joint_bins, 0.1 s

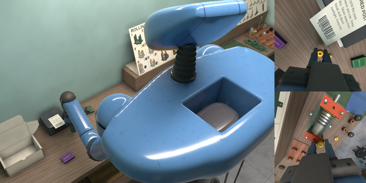R joints 45 49 62 0 -111 4, 511 -644 155, 0 0 -100, -75 -66 0, 31. L joints -6 28 81 0 -109 53, 591 161 48, 0 0 -100, 73 -69 0, 19. Torso joints 696. Base. Camera -399 547 1224, 57 -48 -67, -64 -77 1

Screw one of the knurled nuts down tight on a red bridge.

128 128 128 128 128 88 83 128 128 128 128 128 128 1 128 128 128 128
